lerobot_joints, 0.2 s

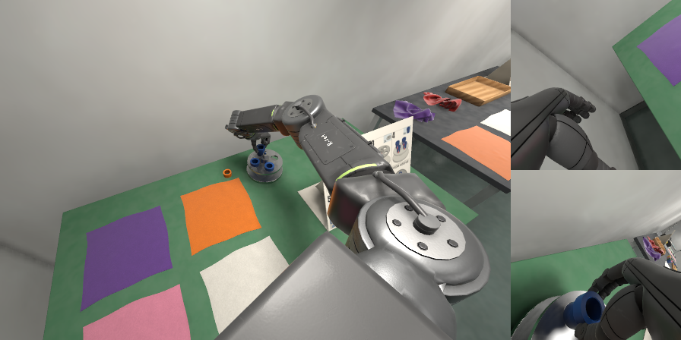R joints 82 38 -118 50 -113 73 -77, 587 -477 950, -14 -6 -99, 16 -99 4, 33, tips 13 15 104, 20 61 105, 6 61 105, -9 36 47, -18 35 43. L joints 41 110 -69 127 58 -27 42, 369 433 1050, 0 0 -100, -100 0 0, 81, tips 13 10 103, 18 -89 104, 3 -90 105, -11 -90 102, -24 -88 86. Torso joints 849. Base. Head -40 48. Camera 114 -50 1518, 51 -43 -74, -64 -77 0
{"right_j1.pos": 81.7, "right_j2.pos": 38.5, "right_j3.pos": -118.4, "right_j4.pos": 49.5, "right_j5.pos": -113.5, "right_j6.pos": 73.2, "right_j7.pos": -77.0, "right_grip.pos": 41, "right_thumb_x.pos": 12.9, "right_thumb_y.pos": 15.0, "right_thumb_z.pos": 104.4, "right_index_x.pos": 19.7, "right_index_y.pos": 60.7, "right_index_z.pos": 105.5, "right_middle_x.pos": 6.0, "right_middle_y.pos": 60.7, "right_middle_z.pos": 105.5, "right_ring_x.pos": -8.7, "right_ring_y.pos": 36.4, "right_ring_z.pos": 46.7, "right_little_x.pos": -18.3, "right_little_y.pos": 34.8, "right_little_z.pos": 42.6, "left_j1.pos": 40.7, "left_j2.pos": 110.1, "left_j3.pos": -69.4, "left_j4.pos": 127.1, "left_j5.pos": 58.2, "left_j6.pos": -27.2, "left_j7.pos": 42.4, "left_grip.pos": 100, "left_thumb_x.pos": 12.6, "left_thumb_y.pos": 10.3, "left_thumb_z.pos": 103.3, "left_index_x.pos": 17.7, "left_index_y.pos": -89.0, "left_index_z.pos": 104.3, "left_middle_x.pos": 3.4, "left_middle_y.pos": -89.5, "left_middle_z.pos": 105.2, "left_ring_x.pos": -10.6, "left_ring_y.pos": -90.1, "left_ring_z.pos": 102.1, "left_little_x.pos": -23.7, "left_little_y.pos": -87.9, "left_little_z.pos": 85.7, "t1.pos": 849.4, "forward.pos": 0.0, "left.pos": 0.0, "turn_left.pos": 0.0, "pan.pos": -39.9, "tilt.pos": 48.1}

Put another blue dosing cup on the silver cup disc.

{"right_j1.pos": 81.1, "right_j2.pos": 38.1, "right_j3.pos": -118.3, "right_j4.pos": 48.7, "right_j5.pos": -113.4, "right_j6.pos": 72.8, "right_j7.pos": -77.0, "right_grip.pos": 22, "right_thumb_x.pos": 13.9, "right_thumb_y.pos": 33.2, "right_thumb_z.pos": 100.4, "right_index_x.pos": 18.6, "right_index_y.pos": 51.7, "right_index_z.pos": 103.5, "right_middle_x.pos": 5.7, "right_middle_y.pos": 51.7, "right_middle_z.pos": 102.5, "right_ring_x.pos": -8.8, "right_ring_y.pos": 36.6, "right_ring_z.pos": 46.3, "right_little_x.pos": -18.0, "right_little_y.pos": 34.8, "right_little_z.pos": 42.6, "left_j1.pos": 40.6, "left_j2.pos": 110.1, "left_j3.pos": -69.4, "left_j4.pos": 127.0, "left_j5.pos": 58.2, "left_j6.pos": -27.2, "left_j7.pos": 42.4, "left_grip.pos": 100, "left_thumb_x.pos": 12.6, "left_thumb_y.pos": 10.3, "left_thumb_z.pos": 103.3, "left_index_x.pos": 17.7, "left_index_y.pos": -89.0, "left_index_z.pos": 104.3, "left_middle_x.pos": 3.4, "left_middle_y.pos": -89.5, "left_middle_z.pos": 105.2, "left_ring_x.pos": -10.6, "left_ring_y.pos": -90.1, "left_ring_z.pos": 102.1, "left_little_x.pos": -23.7, "left_little_y.pos": -87.9, "left_little_z.pos": 85.7, "t1.pos": 849.4, "forward.pos": 0.1, "left.pos": 0.1, "turn_left.pos": 0.0, "pan.pos": -39.9, "tilt.pos": 48.0}
